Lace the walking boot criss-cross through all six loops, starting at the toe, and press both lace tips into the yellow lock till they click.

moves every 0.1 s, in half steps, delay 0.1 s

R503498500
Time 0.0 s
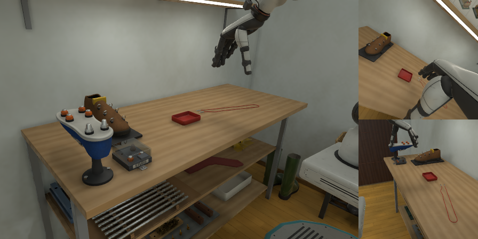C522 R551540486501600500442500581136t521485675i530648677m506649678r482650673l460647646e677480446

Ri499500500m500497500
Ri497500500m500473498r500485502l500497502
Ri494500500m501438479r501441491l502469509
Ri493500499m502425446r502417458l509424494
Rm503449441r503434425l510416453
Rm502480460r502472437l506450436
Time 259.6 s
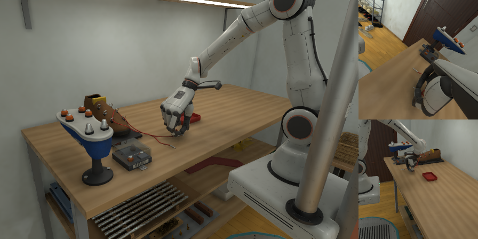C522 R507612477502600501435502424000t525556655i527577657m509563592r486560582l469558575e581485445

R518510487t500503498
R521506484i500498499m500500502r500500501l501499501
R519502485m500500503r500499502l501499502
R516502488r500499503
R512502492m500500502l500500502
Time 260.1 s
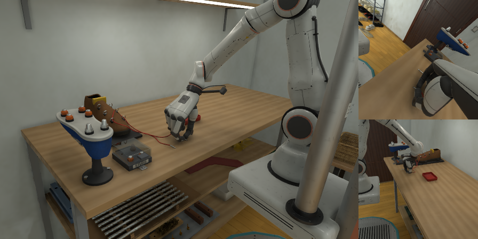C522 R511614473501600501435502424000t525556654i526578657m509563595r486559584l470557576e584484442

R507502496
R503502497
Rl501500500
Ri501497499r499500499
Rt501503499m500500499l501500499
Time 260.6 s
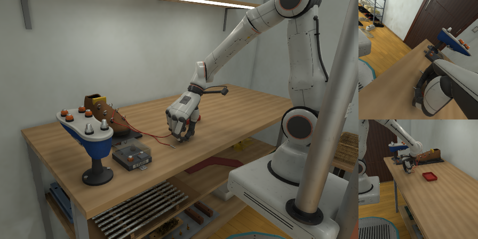C522 R512614473501600501435502424000t525556654i526577656m510562596r486559585l470557577e584484442

Ri500498499l500500499
Rt500501500i500499500r501500500
Rt500499500i500501500m500500501l500500501
Rt500498500i500502500
Rt500497500i499503500
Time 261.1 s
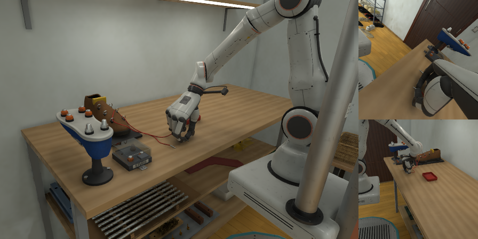C522 R512614472501600501435502424000t525555654i527578656m510562596r487559585l469557577e584484442

R503500500t500497500i499504500
Rt500497500i499505501
Ri499505501
hold
Ri499503501
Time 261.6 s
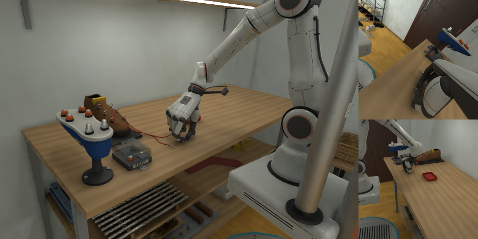C522 R512614472501600501435502424000t525552654i526583655m510562596r487559585l469557578e584484442

R501498499
R501490499
R500480500i500502501
R496464501500502503500i500500501m500500503r499499503l500500502
R489450499500504503500t500499500i500499500m500498505r499499506
R470442503498510504500m499499507r500499506l500500502
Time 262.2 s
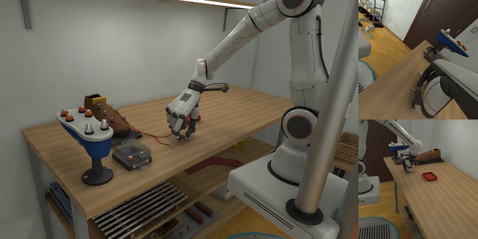C522 R511609472500600501434501425001t525551654i525585657m510562598r486558587l469557579e587482439

R450442505495518507500t500499501r500500503l500500502
R432442508494524511500r500500503l500500502
R419444509494528514500m500501502l501500502
R413444509494532514500m500501502
R413444509494532514500l501499501
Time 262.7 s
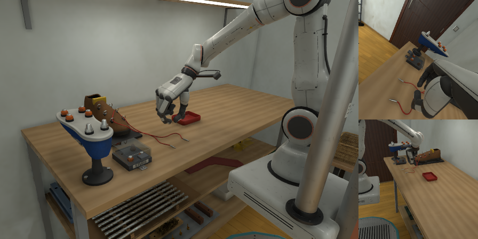C522 R493593474492600498420493440001t525550655i525584657m509561604r486557593l469557582e587482437

R416448509495530515500l500499501
R415452510494532517500l500499501
R416466512495530518500l500499501
R416482512496530517500l501499501
R416496512496530514500
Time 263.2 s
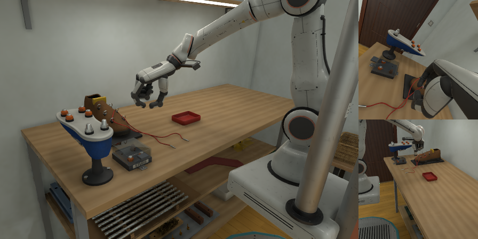C522 R468582477480598496408480466001t525550655i525584657m509562605r486557593l469556584e584483438

R417504513496528514500l501500501
R419510514496526517500
R427512515498524515500
R440514517499520511500
R455514516500514508500
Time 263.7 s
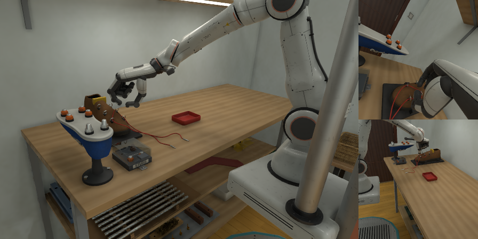C522 R446584481470595497405470489001t525550655i525584657m509562605r486557594l470555585e573486441

R474514516
R488508511
R498504507
hold
hold
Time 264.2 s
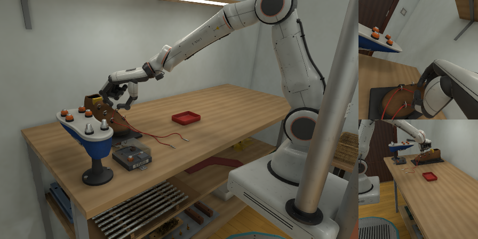C522 R440587484467595499406467494001t525550655i525584657m509562605r486557594l470555585e570488443

Ri501499500m499500501
R501498499501500501500
R500502500504500502500
R499508501507500502500i499500500m501500500
R496514501510498505500
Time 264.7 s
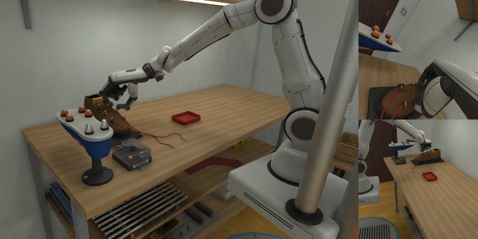C522 R439587484467594501406467493001t525550655i526584657m508561605r486557594l470555585e570488443

R496518501511498506500
R496516501508498503500
R496512501
R499508501
R500504500
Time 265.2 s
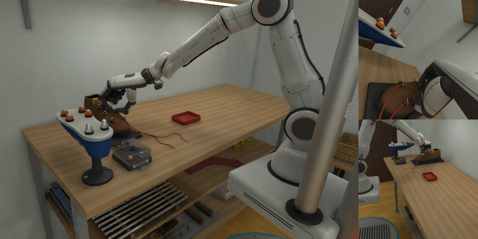C522 R437592485464593506407465489001t525550654i525584657m509561605r486557594l470555585e567489444

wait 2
R501500501t499499501
Rt499501501i500497500
Rt500504501i501495500
Ri501495500
Rt500498500i501494499
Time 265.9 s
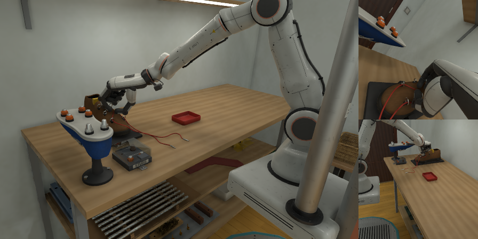C522 R437592485464593506407465489000t525553654i526580657m509561605r486557594l470555585e567489444

Ri500495500
Rt500499500i500499500
Rt500503500i500499499m500500497r500500497l500500498
Rt500504499i500499498m500499495r500500496l501500496
Rt500504499i500498498m500500495r500500496
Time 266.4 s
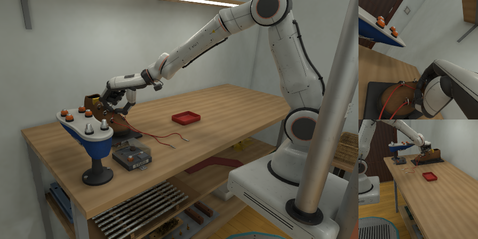C522 R437592485464593506407465489000t525554653i527575656m509561602r486557591l470556582e567490444

Rm500500495r500500496l501501496
Ri500499500m500500495r500500496l501501496
R503494500m500500496r500501496l500501497
R504490499m500500496r500501496l500501497
R506486500t500503500i500499500m500501497r499501497l500501497
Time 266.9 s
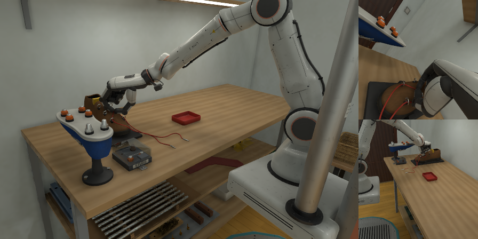C522 R437592485464593506407465489000t525554653i527574655m510561595r486558585l470557577e568489444

R507480502m500501497r499501497
R508476503m500502498r499502498l500501498
R507474507t499503499i500498500l500501499
R507476510
R504484507500500500500t500501500i500499500
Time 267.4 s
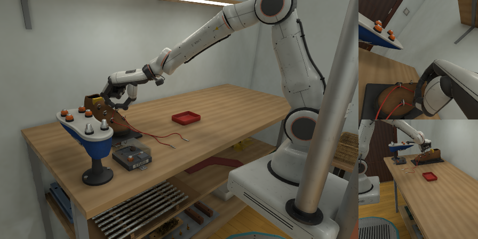C522 R439587486464593506407465489000t525556654i527574656m510564592r485560582l469559574e570488443

Rm499499502r500500501l501499502
Rm499499503r500500502l501499503
R503496500r500499503
R507494502497494503500t500500499i500501500m500500503r500499503l501499502
R513494505495486507500t500496500i499506500m500500503r500501504l500499502
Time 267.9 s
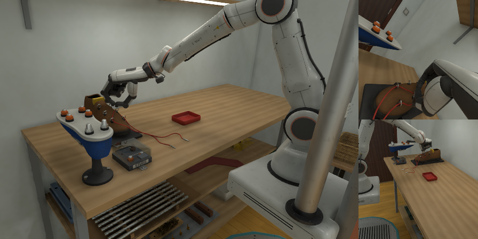C522 R439585487463593505407464488000t525556654i527575656m509562595r486559585l470557577e570488443

R519494512492478510500t500494500i499509500m500500511r500500505l500499502
R523494517488468514500r500500505l500499502
R527500518487464515500m500499505l500500502
R527512518485462516500m500500502r500500503l501500502
R526522517485462516500m500500501r500499502l501500502
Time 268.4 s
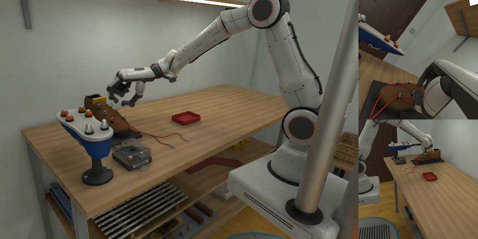C522 R444585489453587485419451467001t525550654i526584656m509561605r486559592l469556581e566494455

R526532517487464515500l501500502
R525534515485466513500r500499501l500500503
R521530514487470512500r500499501
R517522509490476509500
R511516506494484505500l501499501
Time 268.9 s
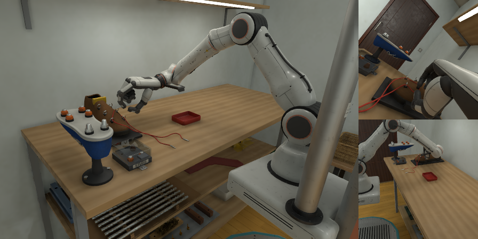C522 R449593492450579463438438452002t525550654i526584656m509562606r486557594l469556584e558507471

R507508502496492501500
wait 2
R503498500
hold
R497500497499502501500
R493502493499504501500
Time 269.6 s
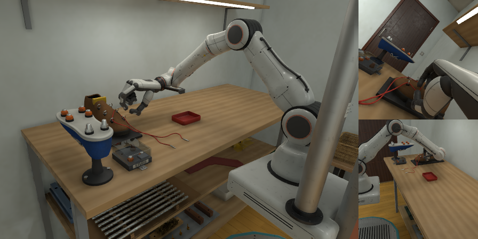C522 R450594492451577460440437451002t525550654i526584656m509562606r486557594l470555585e557510473

R489504485496506501500
R485506481493508501500
R484508482494508500500
R487510485496506501500
R489510488
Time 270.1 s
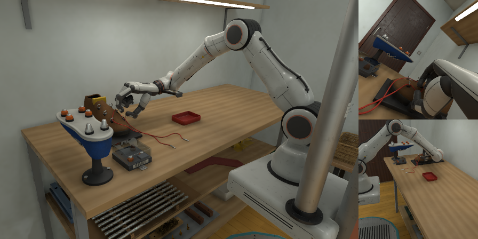C522 R446596488449575459438434458001t525550654i526583656m509562606r486557594l470555585e555510471

R490510492i499501501
R493508495
Ri499502502
R499506499
hold
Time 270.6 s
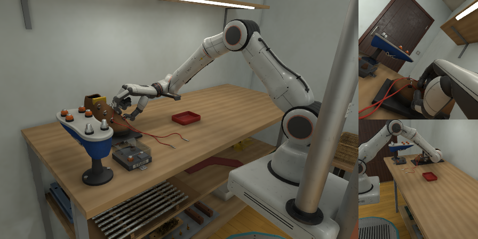C522 R444597486447574459438433458001t525550654i526583655m509562606r486557594l470555585e554511471

Ri499503503
hold
R499506499499500499500
R500508500491500505500i498504503
R501508501483502510500t500502500i499503502
R501508501485502508500t500505500i500501501
hold
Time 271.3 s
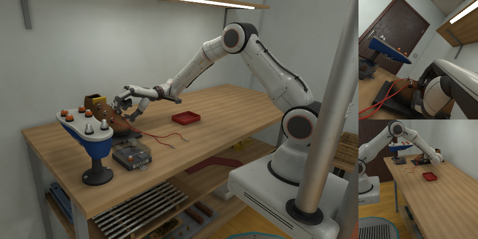C522 R444598486443567453442426465000t525552654i526584656m509562606r486557594l470555585e553514474

R499504501t500504501i499501501
hold
Rt500503501
hold
Rt500503500
hold
Rt499503500
hold
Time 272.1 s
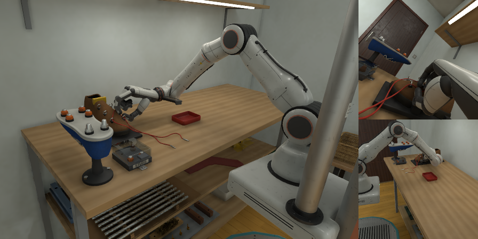C522 R445598486443567453442426465000t524561654i526585656m509562606r486557594l470555585e553514474

Rt499502501
Rt500502501
Rt500502501
Rt500503501
Rt500499500i500499500m500500499r500500499l500500499
Rt500501499i500496499m500500496r500500496l501501497
Rm500499495l501501496
Rm500500495r500500496l501501496
Rm500500495r500500496l501501496
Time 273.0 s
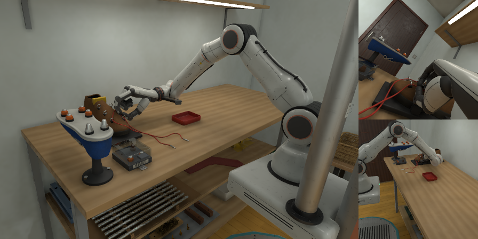C522 R444598486443567453442426465000t525563653i526583655m509561600r486557590l470556581e553514474

Rm500500496r500500496
Rm500500496r500501496l500501497
Rm500500496r500501496l500501497
Rm500501496l500501497
Rm500501497r499501497
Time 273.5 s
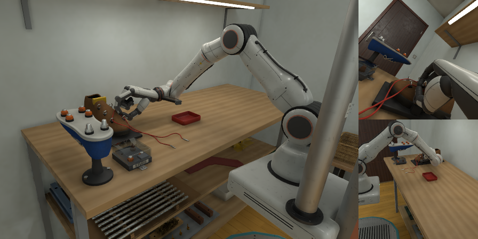C522 R444598486443567453442426465000t525563653i526583655m509562593r486558584l470558575e553514474

Rm500501498r499502498
R504500504
R507496507r500502499
R509492510
R511488512i500497499
Rt500501500
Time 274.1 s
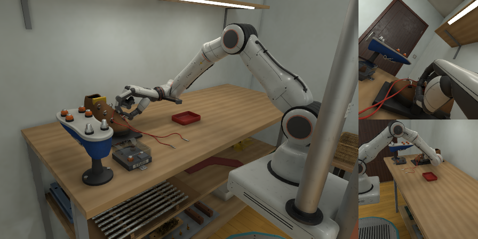C522 R445597487443568453442427465000t525563653i526582656m509563591r486560581l470558574e554513474

R504494504500500500500
hold
hold
R501492501503500500500
R501488501506500500500
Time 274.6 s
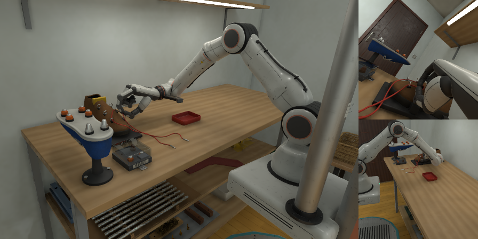C522 R446596488443568454442427464000t525563653i526582656m509563591r486560581l470558574e554513474

R501480501508500500500t500502499
R501474499511500501500t500501500
R501470499514500501500m500500502r500500501l500500501
R499468499517502501500m500500503r500499503l500499502
R497468497520502501500i500499500m500500504l501499502
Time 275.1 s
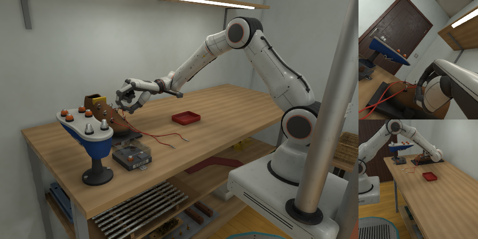C522 R445590489442572462442431456000t525563654i526582656m509563593r486560583l469558575e557507470

R497468494523504498500r500499502l501499502
R499470493523506498500
R499472493523506498500r500500501
R500480494517504498500m500500501
R502484496511502498500
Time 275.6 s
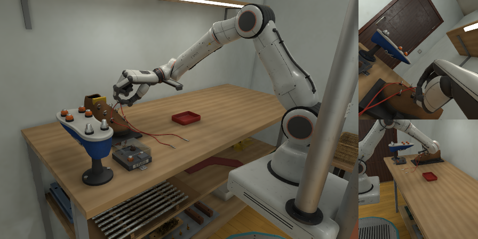C522 R444583488442579479439442446000t524563654i526582656m509563596r486559585l470557577e563498461

hold
R501496499501500501500
hold
hold
hold
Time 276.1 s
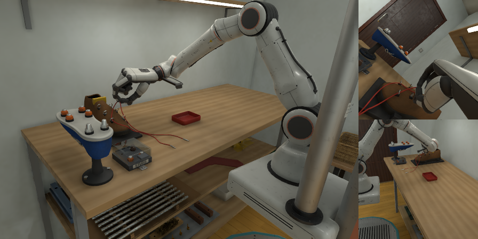C522 R444583488443580481439443445000t524563654i526582656m509563596r486559585l470557577e563497460

hold
R509496498499500499500
R514496498497502497500
R523498498494504497500
R531504499490504495500
R532510503489504494500
R529516508489502491500
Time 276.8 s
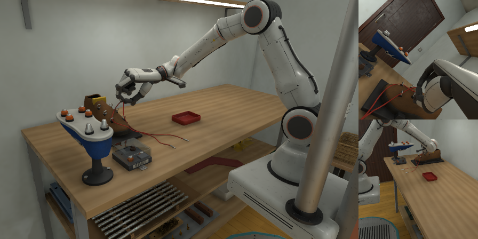C522 R449583488445580479435442450000t524563654i526582656m509563596r486559585l470557577e566496459

R525524513489498491500
R519528515489496494500
R512532513490494495500
R507534510493492495500
R500532508497490497500
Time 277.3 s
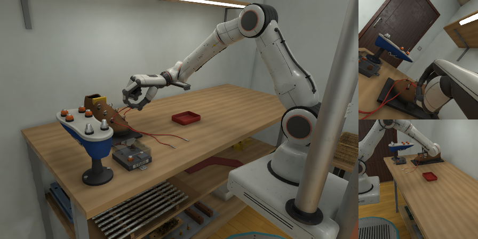C522 R454591491451581469433442454000t524563654i526582656m509563596r486559585l470557577e563501466

R498528507497490497500
R500520506497492497500
R500514503
R501506501500498500500
hold
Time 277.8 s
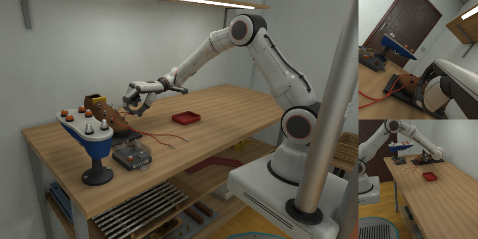C522 R454598492455582464435442450000t524563654i526582656m509563596r486559585l470557577e559507471

hold
hold
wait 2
R500496497
hold
R501498499
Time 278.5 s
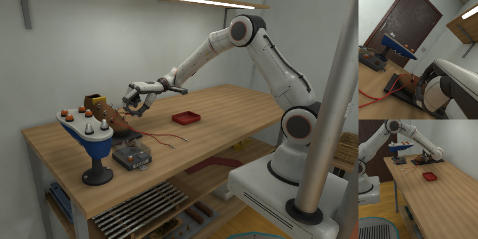C522 R454598492455582464435442450000t524563654i526582656m509563596r486559585l470557577e559507471

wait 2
Rl500500501
Rt500497500m500500502r500499502l500500502
Rt500491500i500501500m500498505r500500503l501499505
Rt500488501m499499507r499501505l501499506
Rt500490501i500502501m499500507r499501504l501498504
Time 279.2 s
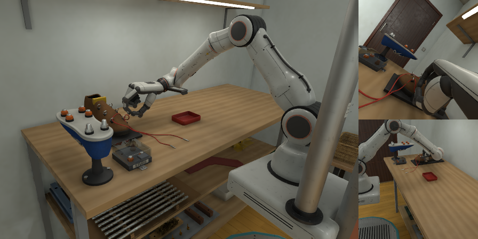C522 R454598492455582464435442450000t524555654i526583656m509561601r486559589l470556582e559507471

Rm500500503r500500503l500500502
R503496500t500497500i500501500m500501502r500499502l500500501
R504492502t500498500i499501500
R510486505t500498500r500499501
R521478505501500499500r500499501
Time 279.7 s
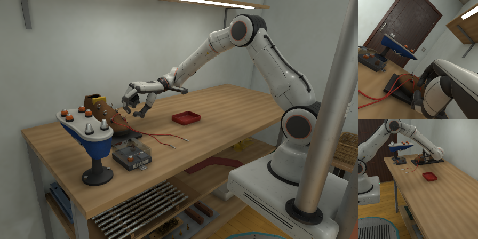C522 R454597492455582464435442450004t524548655i525585657m509562605r486558593l469555585e560506471

R529474506504498496500
R521482502
R510492499
hold
hold
R534488493509498489500
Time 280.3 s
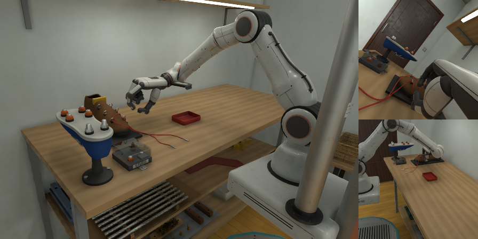C522 R458593493456583466435445448004t524548655i525585657m509562605r486557593l470555585e562503469

R571478486517494480500
R594472479524492476500i501500500
R598482474525492471500
R595494471524492470500
R594506469521492473500i499500499
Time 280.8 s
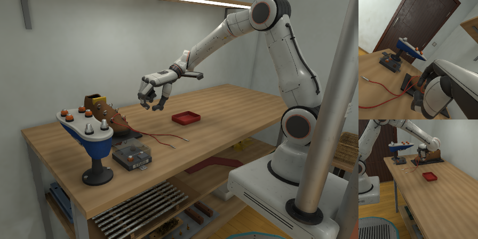C522 R479590489475595480429468437005t524548655i526586657m509562605r486557593l470555585e576489454

R589520465518492475500
R582530463515494478500
R581536461515494481500
R577536463514494482500
R559538470511494485500
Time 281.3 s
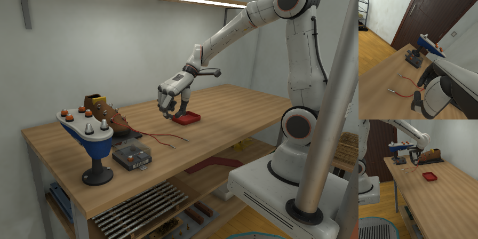C522 R503597480494600496429493430005t524548655i525586656m509562605r486557593l470555585e587483441

R543538479506496489500
R523530490502498493500
R510520496
R503510500
hold
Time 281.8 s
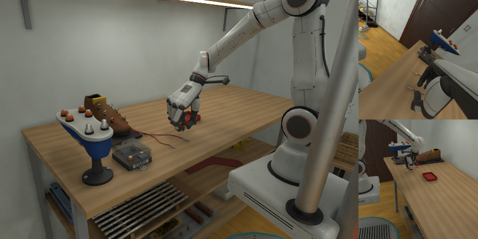C522 R512605477501600500430500428005t524548655i525586656m509562605r486557593l470555585e587483440

Ri501500500
hold
R501500499
R500504497501498499500i499500500
R497510494501496499500
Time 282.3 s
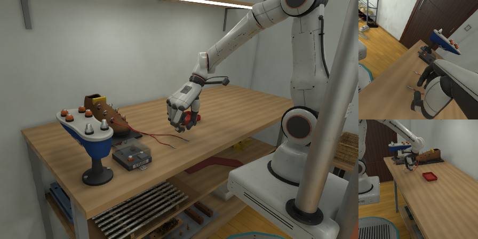C522 R511605477501600500430501428005t524548655i526586656m509562605r486557593l470555585e587483440

R493518493501492501500
R489524491501488501500
R489528491500488500500
R492528491500490500500
R495522494501494501500
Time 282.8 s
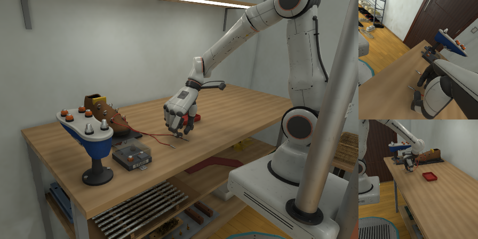C522 R509612475502600501437502422005t524548655i525586656m509562605r486557593l470555585e582485444

R497518497501496501500
R501510499
R503508500
hold
Ri499502502
Rt500503500i500499501m500500498r500500498l501500498
